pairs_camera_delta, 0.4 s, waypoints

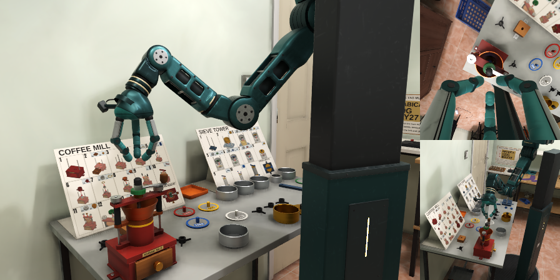R -183 36 825, 2 98 18, 75 -13 65, 28, tips 0 -22 152, 19 11 152, -19 11 152. Base. Camera 481, -2 -98 -18

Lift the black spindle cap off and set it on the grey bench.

position x=+2 y=+64 z=+9 rotation rx=-0.3 ry=+0.0 rz=+0.2 grip=+1 thumb thumb_x=+0 thumb_y=+0 thumb_z=+1 index index_x=+0 index_y=+0 index_z=+0 middle middle_x=+0 middle_y=+0 middle_z=+0 | base forward=+0 left=+0 turn_left=+0.0
